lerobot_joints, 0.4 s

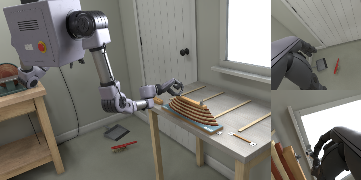R joints -5 6 75 -100 -50 82, 483 -424 145, 27 -82 -50, 73 -16 67, 0, tips 14 37 107, 21 54 109, 5 45 63, -12 42 56, -28 40 51. L joints 4 31 130 26 -92 19, 459 354 294, 1 0 -100, -100 1 -1, 96, tips 15 12 123, 26 -105 124, 5 -106 125, -16 -106 122, -39 -100 104. Torso joints 657. Base. Camera -684 -852 661, 78 51 -36, 50 -86 -13
{"right_j1.pos": -4.5, "right_j2.pos": 6.4, "right_j3.pos": 75.0, "right_j4.pos": -100.3, "right_j5.pos": -50.2, "right_j6.pos": 82.1, "right_grip.pos": 0, "right_thumb_x.pos": 14.3, "right_thumb_y.pos": 37.5, "right_thumb_z.pos": 107.3, "right_index_x.pos": 21.5, "right_index_y.pos": 53.5, "right_index_z.pos": 108.9, "right_middle_x.pos": 5.0, "right_middle_y.pos": 44.6, "right_middle_z.pos": 63.5, "right_ring_x.pos": -11.7, "right_ring_y.pos": 42.0, "right_ring_z.pos": 56.0, "right_little_x.pos": -27.6, "right_little_y.pos": 39.7, "right_little_z.pos": 51.1, "left_j1.pos": 4.2, "left_j2.pos": 31.1, "left_j3.pos": 129.7, "left_j4.pos": 25.9, "left_j5.pos": -92.0, "left_j6.pos": 18.6, "left_grip.pos": 100, "left_thumb_x.pos": 15.0, "left_thumb_y.pos": 12.2, "left_thumb_z.pos": 123.0, "left_index_x.pos": 25.9, "left_index_y.pos": -105.4, "left_index_z.pos": 124.4, "left_middle_x.pos": 5.0, "left_middle_y.pos": -106.2, "left_middle_z.pos": 125.3, "left_ring_x.pos": -16.1, "left_ring_y.pos": -106.3, "left_ring_z.pos": 121.7, "left_little_x.pos": -39.3, "left_little_y.pos": -100.2, "left_little_z.pos": 103.7, "t1.pos": 657.4, "forward.pos": 0.0, "left.pos": 0.0, "turn_left.pos": 0.0}

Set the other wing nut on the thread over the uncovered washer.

{"right_j1.pos": -3.9, "right_j2.pos": 6.5, "right_j3.pos": 71.8, "right_j4.pos": -103.1, "right_j5.pos": -50.9, "right_j6.pos": 85.8, "right_grip.pos": 0, "right_thumb_x.pos": 16.7, "right_thumb_y.pos": 45.4, "right_thumb_z.pos": 103.3, "right_index_x.pos": 20.5, "right_index_y.pos": 45.3, "right_index_z.pos": 104.1, "right_middle_x.pos": 5.0, "right_middle_y.pos": 44.6, "right_middle_z.pos": 63.5, "right_ring_x.pos": -11.6, "right_ring_y.pos": 42.1, "right_ring_z.pos": 55.9, "right_little_x.pos": -27.3, "right_little_y.pos": 39.4, "right_little_z.pos": 51.5, "left_j1.pos": 4.2, "left_j2.pos": 31.1, "left_j3.pos": 129.8, "left_j4.pos": 25.9, "left_j5.pos": -92.0, "left_j6.pos": 18.6, "left_grip.pos": 100, "left_thumb_x.pos": 15.0, "left_thumb_y.pos": 12.0, "left_thumb_z.pos": 123.1, "left_index_x.pos": 25.9, "left_index_y.pos": -105.4, "left_index_z.pos": 124.4, "left_middle_x.pos": 5.0, "left_middle_y.pos": -106.2, "left_middle_z.pos": 125.3, "left_ring_x.pos": -16.1, "left_ring_y.pos": -106.3, "left_ring_z.pos": 121.7, "left_little_x.pos": -39.7, "left_little_y.pos": -100.1, "left_little_z.pos": 103.8, "t1.pos": 657.4, "forward.pos": -0.1, "left.pos": -0.2, "turn_left.pos": 0.0}
